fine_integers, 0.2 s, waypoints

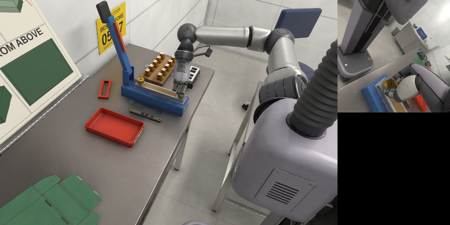R 360 -282 78, 0 0 -100, -25 97 0, 9, tips 13 24 104, 13 54 105, 5 37 58, -8 34 53. Base. Camera 186 395 645, 21 -69 -69, -92 -38 10
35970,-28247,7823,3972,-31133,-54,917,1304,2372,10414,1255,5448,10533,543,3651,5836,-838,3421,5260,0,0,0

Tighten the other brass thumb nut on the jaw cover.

35932,-28256,7890,-1051,-31422,-52,0,1529,4232,9823,1615,3431,9773,542,3652,5380,-837,3423,4928,6,-27,-8
